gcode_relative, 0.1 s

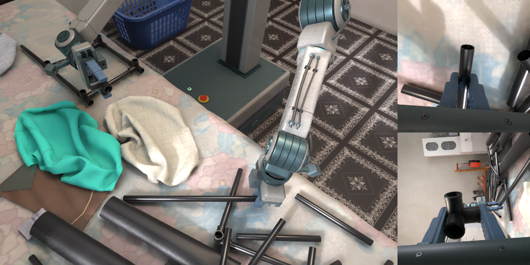R 667 152 216, 16 99 0, 3 -1 -100, 43. L 547 580 30, 8 -9 -99, 74 67 0, 15. Camera 914 726 744, -45 -44 -78, -70 71 0

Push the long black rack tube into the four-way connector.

T1 G91 G1 X0.0 Y0.0 Z0.0 A0.0 B0.0 C0.0 S33.0
T2 G91 G1 X-1.5 Y1.5 Z14.5 A0.0 B0.0 C0.0 S0.1
